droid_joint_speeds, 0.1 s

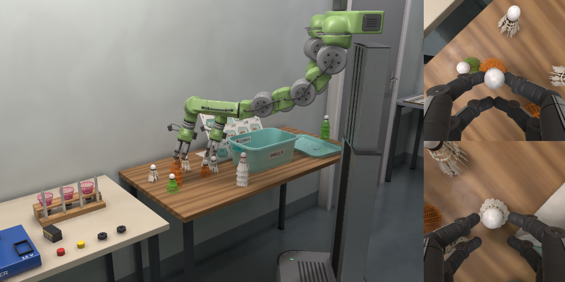R joints -7 1 46 42 24 -87 122, 602 -138 68, 27 0 -96, 1 -100 0, 36, tips 18 -26 146, 18 26 147, -18 26 147, -18 -26 146. L joints -8 36 22 35 151 91 -108, 714 119 147, 28 0 -96, 1 -100 0, 20, tips 18 17 147, 18 -18 146, -18 -7 142, -18 6 143. Torso joints 823. Base. Camera 371 1769 791, 11 -94 -32, -99 -11 -1

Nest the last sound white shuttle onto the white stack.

[0.00, 0.00, 0.00, 0.00, 0.00, 0.00, 0.00, 0.94, 0.000, 0.024, 0.000, 0.000, -0.025, 0.000, 0.000, -0.015, 0.000, 0.000, 0.020, 0.000, 0.00, 0.00, 0.00, 0.00, 0.00, 0.00, 0.00, 0.83, 0.000, 0.000, 0.000, 0.000, 0.000, 0.000, 0.000, 0.000, 0.000, 0.000, 0.000, 0.000, 0.000, 0.000, 0.000, 0.00]
